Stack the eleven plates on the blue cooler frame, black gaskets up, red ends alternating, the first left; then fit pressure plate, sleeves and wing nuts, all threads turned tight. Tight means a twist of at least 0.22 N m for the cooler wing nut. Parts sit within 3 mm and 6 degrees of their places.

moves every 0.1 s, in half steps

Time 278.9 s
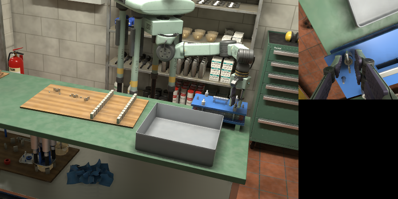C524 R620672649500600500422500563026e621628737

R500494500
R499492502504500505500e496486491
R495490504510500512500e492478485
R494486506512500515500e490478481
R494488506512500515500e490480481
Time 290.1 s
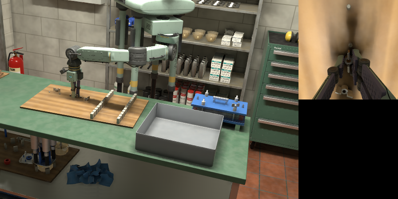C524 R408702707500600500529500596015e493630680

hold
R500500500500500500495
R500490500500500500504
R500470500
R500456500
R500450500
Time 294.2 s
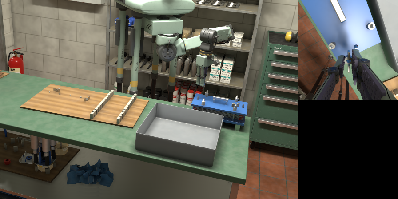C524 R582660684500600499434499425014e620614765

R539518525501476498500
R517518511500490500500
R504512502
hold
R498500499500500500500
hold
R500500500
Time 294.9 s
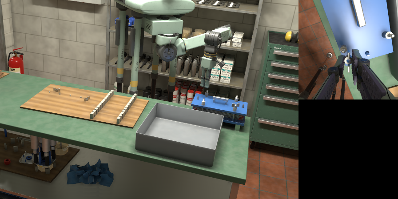C524 R587664687500600500443500418014e619615771

R505504503
R511510506
R514514507
R516516508
R512518507
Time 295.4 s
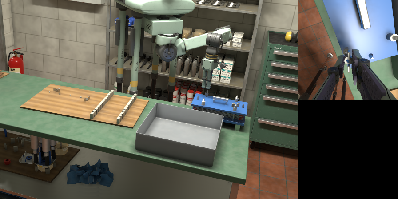C524 R590666689500600499443499418014e620617774

R507516504
R503516499
R500516500
R500518500
R500516500
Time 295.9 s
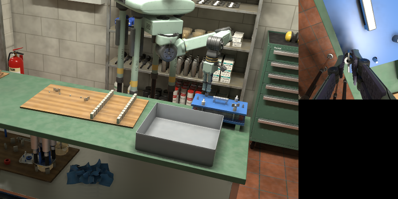C524 R591671689500600500443500418014e620619774

R500514500
R500508500
hold
hold
R500504500500544500500
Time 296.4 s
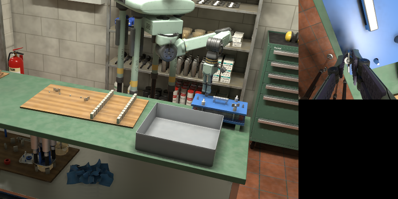C524 R591672689500600500441500419014e620620774

R501504498500590500500
R501504498500612500500
R501504498500612500500e504514493
R501504498501616498500
R501504498501616498500e498492499
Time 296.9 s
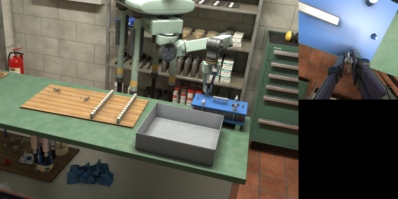C524 R591672689500600500400500503014e622626773

R499504497500614500500
R498504499500614500500e498496499
R498504499500612500500e499496502
R498504499500606500530
R498502499500572500500
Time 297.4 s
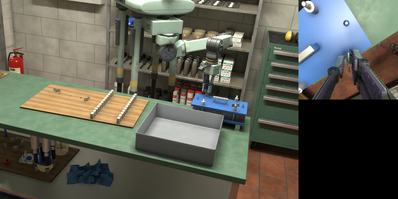C524 R591672689500600500444500583016e622626772

R498500499
R500496500
R500494500502500501500
R501492503507500504500e498484492
R497488505514500507500e496470486
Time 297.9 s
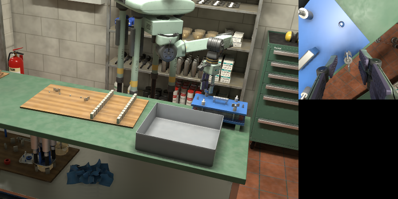C524 R591671689498600503449497586045e622626771

R496486507518500509500e494462486
R496486507516500508500e493466483
R498492504511500506500e498482492
Re498492495
hold
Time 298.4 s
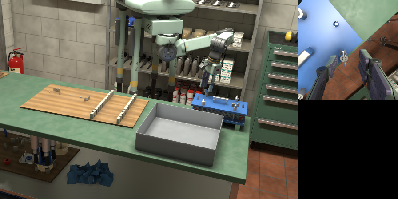C524 R590669690493599513450486585044e621620768

R500500500
R496500500
R478500495
R459500496497500501500
R454500514
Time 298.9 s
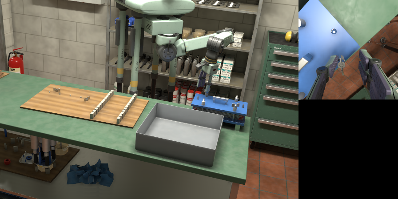C524 R586669690493599512450486585044e621619767

R466500539
R490500553
R515500553
R539500537
R555500516e489490537
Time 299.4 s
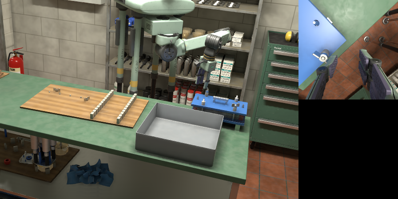C524 R586669700493599511450487586044e620621777

R553502485e489468508
R540500462e496470478
R515500447
R490500442
R462500460
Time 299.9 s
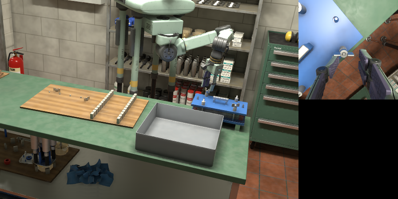C524 R591669690492599512450486585043e620616771

R447500481
R446500512
R456502536
R482500551500500500500
R507500556
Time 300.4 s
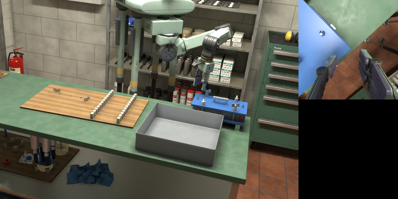C524 R582669696493599511450487585045e619614772

R536500544
R552502521
R554502492
R545502467
R520500449
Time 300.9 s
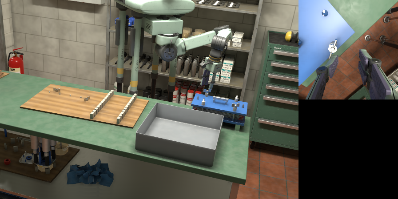C524 R592669698492599512450486585044e619618778

R496500444
R467500455
R451500474
R444500502
R455500530
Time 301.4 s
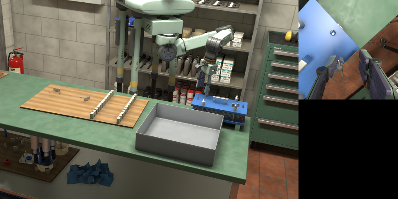C524 R584670690493599512450486585045e620615767

R476500549
R500500556
R528500549
R548502530
R555502500
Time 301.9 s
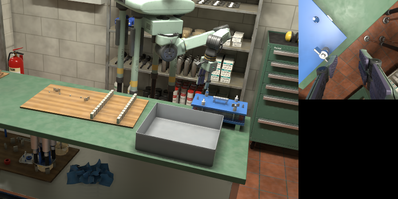C524 R588670701493599511450487586044e619618779

R549502472
R528500451
R502500445
R473500452
R455500469
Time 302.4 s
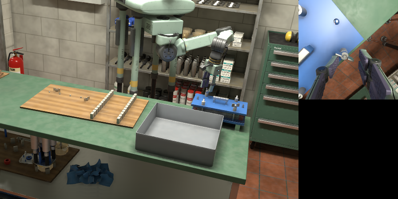C524 R591670691493599512450486585044e620617770

R449500498e497484489
R457500522
R473490524
R491482513497500501500
R512478499493500496500
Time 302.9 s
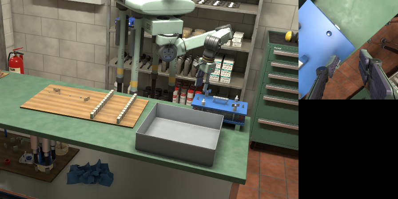C524 R583668692494599510450488586045e619614770

R532478492488500493500
R539484487484500492500
R535494485486500493500
R521498491492500494500
hold
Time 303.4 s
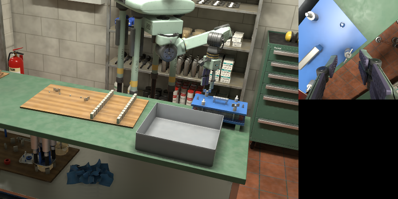C524 R591665689500600500449500586044e619615774

R501500498
hold
R496500498500500500485
R483500489500498500500
R462500473500496500500
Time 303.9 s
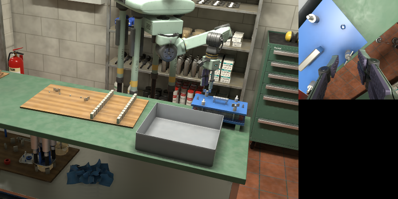C524 R589665688500600500449500586036e619614773

R430500452500494500500
R400502436500492500500e503488393
R380500432499492502500e497496369
R368502437499492502500e486496364
R360500448499492502500e475502360
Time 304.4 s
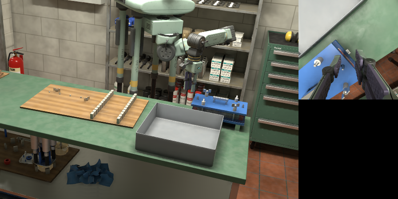C524 R561665672500600500443500582029e618611746

R354502459500492500500e461496364
R352502471499492502500e453506366
R353502483497492501500e444504375
R350504497499494502500e432502380
R353508508499494502500e424508387
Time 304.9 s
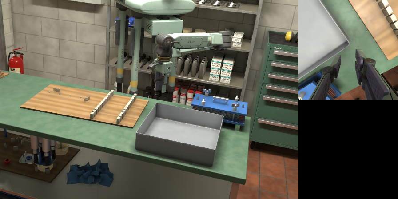C524 R526666667501600500438500578029e604611712

R355510521499492502500e417504397
R354512531499492502500e406516396
R356514546499492502500e398508407
R360516555499492502500e390502421
R369516564499492502500e386512428
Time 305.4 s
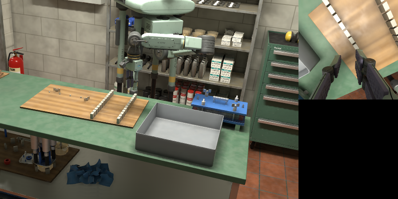C524 R486670677501600499432501574029e579612687

R374516571501492503500e381510439
R375518574501490503500e373498453
R375520574499490502500e362514456
R371524563500490500500e354526463
R368532548502490501500
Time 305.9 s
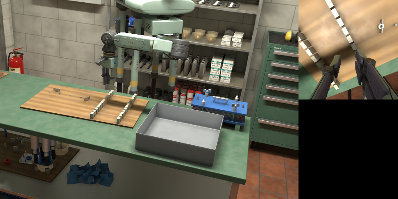C524 R457674694501600499427501568029e544615674

R370542531501490503500
R379550519499490502500
R400556508499492502500
R426556504
R455546499
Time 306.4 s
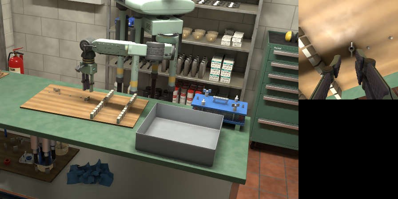C524 R428688700501600500422501563029e515621674

R480532496
R496516495
R501506498499498502500
hold
hold
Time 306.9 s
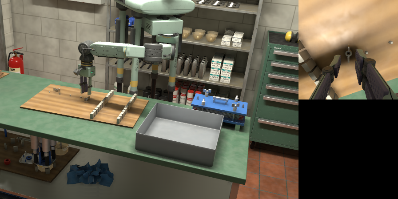C524 R426691699500600499422501562029e512623674

R500512500
R499526502
R499540502
R499542502502500501500
R502536501
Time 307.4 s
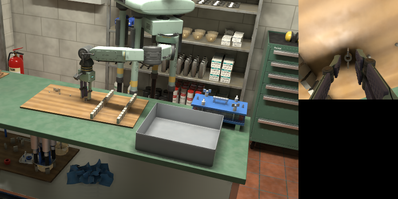C524 R426699699500600500422500562029e512626673

R500526500
R500512500
hold
R501500498
R501500498500500500480
hold
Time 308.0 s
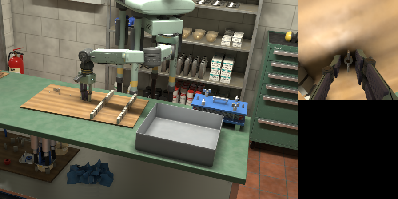C524 R426702699500600500422500562029e512628673

hold
hold
hold
hold
R500496500500500500494
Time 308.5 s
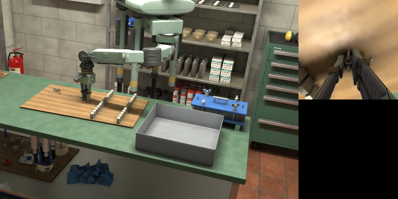C524 R426702699500600500422500562015e512628673

R500480500500500500504
R500462500
R500452500
R500454500
R500472500
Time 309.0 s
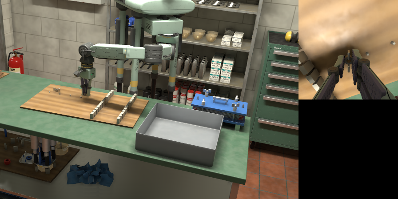C524 R426694699500600500422500562014e513623674

hold
hold
hold
hold
R517490498500496500500
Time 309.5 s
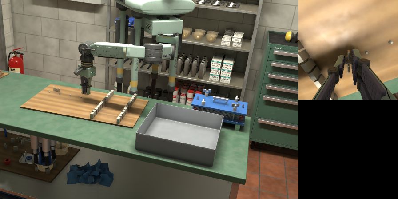C524 R426692699500600500422500562014e513623674

R539474496500490500500
R570454492500480500500
R595440487501472498500e598468495
R612436473501464498500
R618440461501460498500
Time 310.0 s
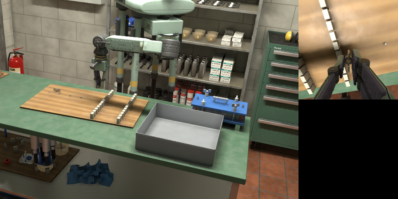C524 R445680696499600500411499546014e533616673

R619452446501456498500
R621464430501452498500
R619474421501454498500
R617480420501456498500
R622482420501458498500e613502547
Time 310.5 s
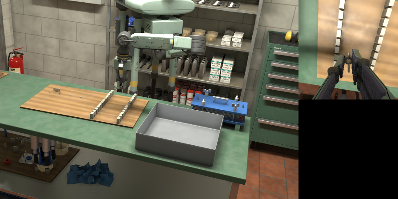C524 R478671677499600500400499505014e566611681

R623482427499462497500e604504551
R629484435499464497500e602506559
R631484445499466497500e597506565
R635486454500468500500
R640486461500468500500
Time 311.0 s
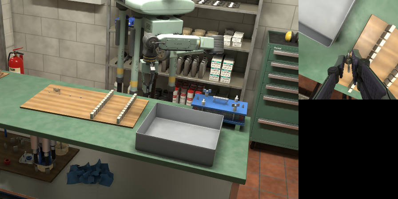C524 R512666663499600500404499474014e593613697

R641488473499468497500
R642488485499468497500
R645492495499466497500
R647492505500466500500e563516599
R643492517501466498500e555516602
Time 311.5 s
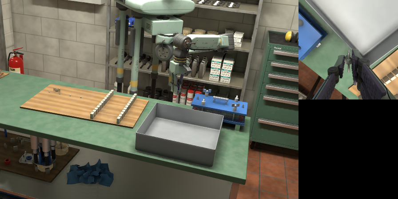C524 R550664661499600500415499447014e612616721

R638492526501466498500e545514603
R635492535501464498500
R639490544501460498500
R635490549501458498500
R638490548501454498500
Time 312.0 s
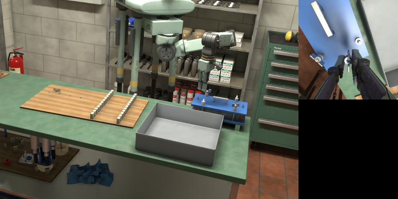C524 R585662672500600500439500421014e621618749

R635490540500452500500
R633490527500454500500e503508563
R629490509501458498500
R624494496501460498500
R605504490501468498500
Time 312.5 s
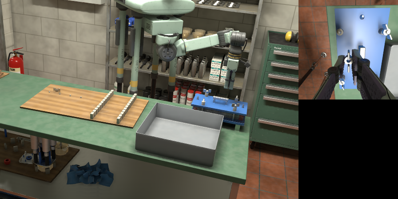C524 R618659676499600500473500404014e621619764

R578514489499478497500
R546520490499486497500
R517520493
R504514497
hold
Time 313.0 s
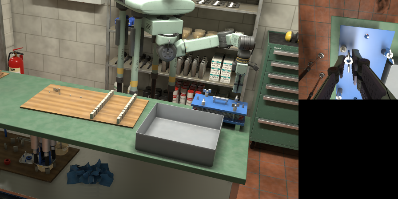C524 R626663675500600500482500402014e622621763

hold
hold
R503504504
R507510508
R511516513
R511520513
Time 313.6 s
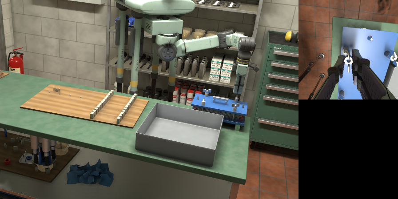C524 R628666677500600500481500402014e622622765

R508520511
R506516506
R504514502
R502516501
R500518500
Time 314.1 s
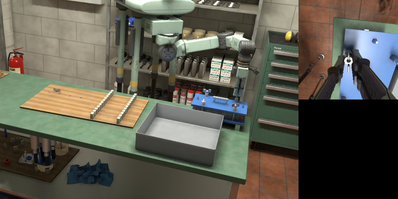C524 R629670678500600500481500402014e623624767

R500518500
R500514500
hold
R500504500
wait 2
R500504500500544500500
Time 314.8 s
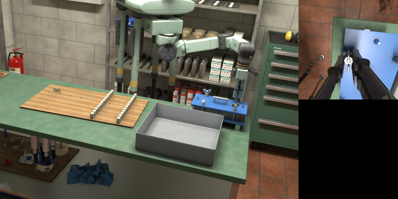C524 R629672678500600500481500402014e623626767

R500504500500588500500
R501504498500612500500e499496502
R501504498500614500500
R501504498500614500500
R501504498500612500500
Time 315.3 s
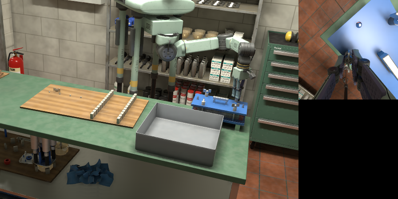C524 R629672678500600500412500453014e623627767

R499504497500614500500e498492499
R499504497500614500500
R499504497500614500500
R498504499500606500530
R498502499500568500500
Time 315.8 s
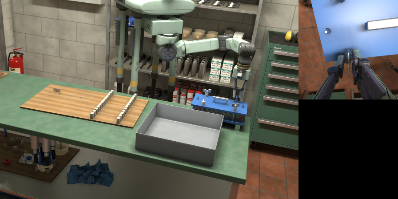C524 R629673678500600500412500548017e623628766

R500498500500526500500
hold
R500496500
R497492501505500507500e498484492
R495486504510500512500e496474486
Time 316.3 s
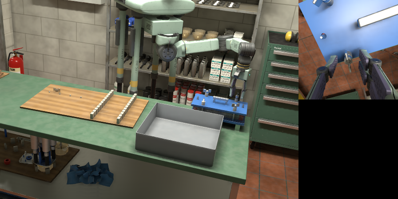C524 R629672678498600501418498558044e623627765

R495486504510500515500e495472484
R494486503510500515500e496478482
Re497484485
R497496501503500504500
hold
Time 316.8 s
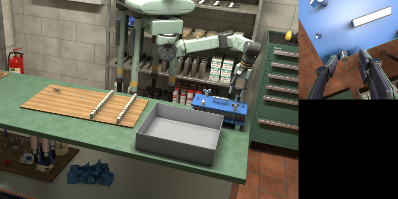C524 R628669678489599508419486557044e622622762

hold
R483500489
R466500480502500501500
R451500494
R453500520
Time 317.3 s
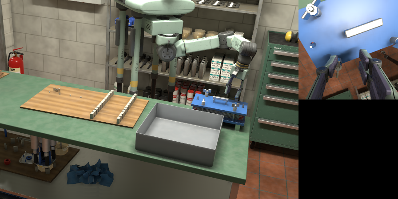C524 R621669677489599509419486557045e622622760

R469500545
R492500554
R521500550e490480553
R543500534e488472535
R554500508
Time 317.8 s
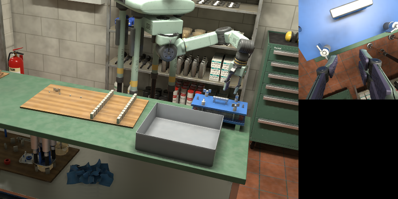C524 R623669688488599508419486557044e620619772

R553502481
R537502456
R513502446
R482500448
R459500462
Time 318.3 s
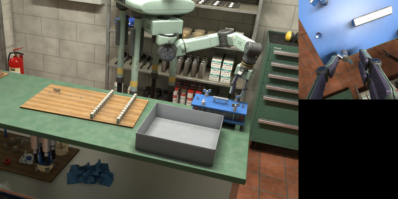C524 R628669678488599509419485557044e621619761

R446500487
R447500515
R462500541
R483500554
R515500553
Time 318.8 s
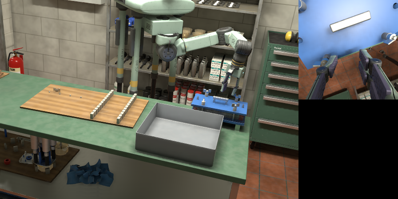C524 R618669684489599508419486558045e621618767

R538500540
R553502515
R554502488
R540502462
R518502449
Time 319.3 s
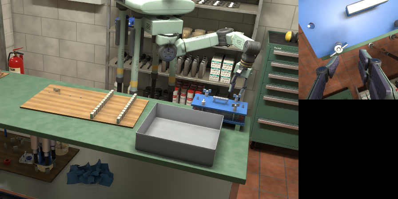C524 R629669683488599509419485557043e621620768

R488500446
R464500456
R449500482
R444500507
R459500535
